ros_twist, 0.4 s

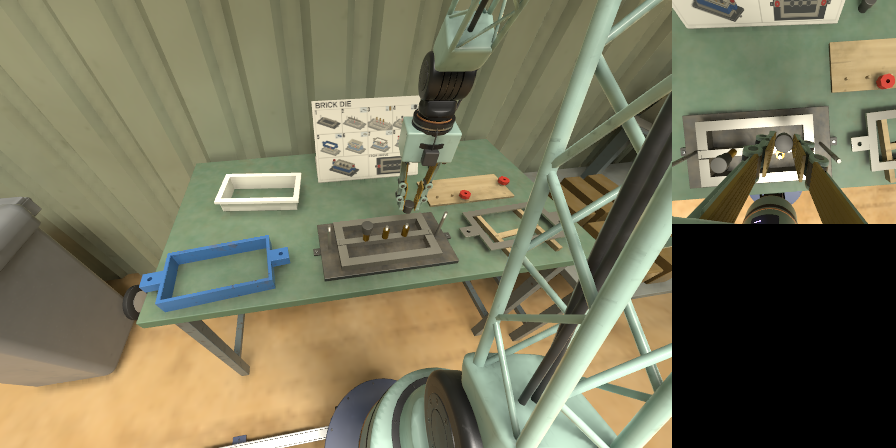R 554 -126 140, 1 -1 -100, -24 -97 1, 32. Base. Head -11 48. Camera 57 195 648, 66 -13 -74, -19 -98 0

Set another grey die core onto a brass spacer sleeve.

twist: {linear: {x: -0.085, y: 0.156, z: -0.002}, angular: {x: -0.01, y: 0.00, z: 0.29}}
gripper: {position: 0.022}
cmd_vel: {linear: {x: 0.000, y: 0.000}, angular: {z: 0.000}}
head: {pan: 0.00, tilt: 0.00}
